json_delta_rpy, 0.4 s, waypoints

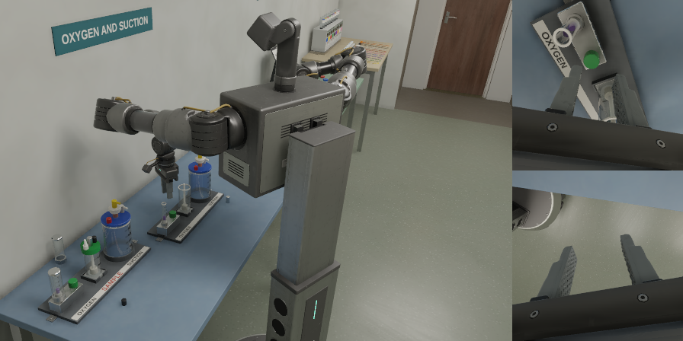R 359 -399 284, 0 0 -100, 75 -66 0, 52. L 479 148 157, 0 -1 -100, 99 -15 0, 37. Base. Camera -844 939 1052, 65 -61 -46, -67 -74 6

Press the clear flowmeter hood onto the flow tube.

{"right": {"position": {"x": -0.1, "y": 0.3, "z": -0.2}, "rotation": {"roll": -0.1, "pitch": 0.0, "yaw": 0.0}}, "left": {"position": {"x": 40.7, "y": 87.6, "z": 23.9}, "rotation": {"roll": -2.3, "pitch": 0.5, "yaw": 21.4}, "grip": 0.36}}
